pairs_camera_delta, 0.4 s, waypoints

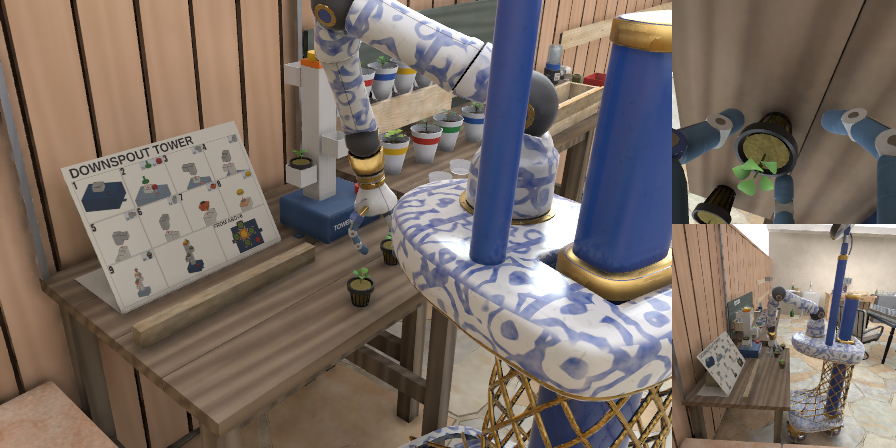R 106 45 1404, 20 87 44, -51 -29 81, 72, tips 0 -45 147, 37 22 147, -38 22 147. Base. Camera 710, 0 -90 -45

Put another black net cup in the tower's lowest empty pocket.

position x=+0 y=+2 z=+1 rotation rx=+0.0 ry=-0.1 rz=+0.1 grip=-15 thumb thumb_x=+0 thumb_y=+8 thumb_z=-1 index index_x=-8 index_y=-5 index_z=-1 middle middle_x=+9 middle_y=-6 middle_z=-1
